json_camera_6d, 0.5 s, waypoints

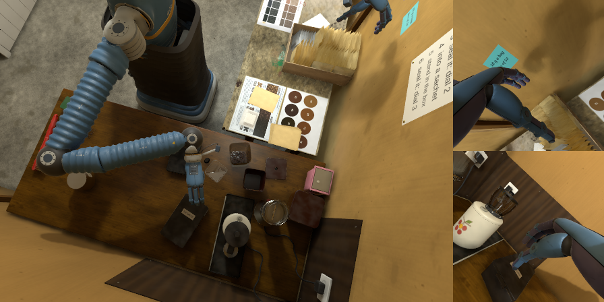R -104 177 1073, 3 75 66, 5 65 -75, 44, tips 15 12 144, 23 71 142, 6 70 142, -11 72 138. L 469 -451 952, -1 22 98, -96 -28 5, 116, tips 15 27 139, 23 -111 142, 6 -111 142, -11 -112 137. Camera 1982, 1 -22 -97
{"right": {"position": [-0.104, 0.177, 1.073], "rotation": [0.998, -0.058, 0.021, 0.054, 0.654, -0.755], "gripper": 0.044, "thumb": [0.015, 0.012, 0.144], "index": [0.023, 0.071, 0.142], "middle": [0.006, 0.070, 0.142], "ring": [-0.011, 0.072, 0.138]}, "left": {"position": [0.469, -0.451, 0.952], "rotation": [-0.283, 0.935, -0.214, -0.959, -0.278, 0.051], "gripper": 0.116, "thumb": [0.015, 0.027, 0.139], "index": [0.023, -0.111, 0.142], "middle": [0.006, -0.111, 0.142], "ring": [-0.011, -0.112, 0.137]}}

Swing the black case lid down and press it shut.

{"right": {"position": [-0.104, 0.171, 1.053], "rotation": [0.998, -0.057, 0.028, 0.060, 0.690, -0.721], "gripper": 0.044, "thumb": [0.014, 0.011, 0.144], "index": [0.023, 0.070, 0.142], "middle": [0.006, 0.070, 0.142], "ring": [-0.011, 0.071, 0.138]}, "left": {"position": [0.469, -0.450, 0.952], "rotation": [-0.283, 0.935, -0.215, -0.959, -0.279, 0.052], "gripper": 0.116, "thumb": [0.015, 0.027, 0.139], "index": [0.023, -0.111, 0.142], "middle": [0.006, -0.111, 0.142], "ring": [-0.011, -0.111, 0.137]}}
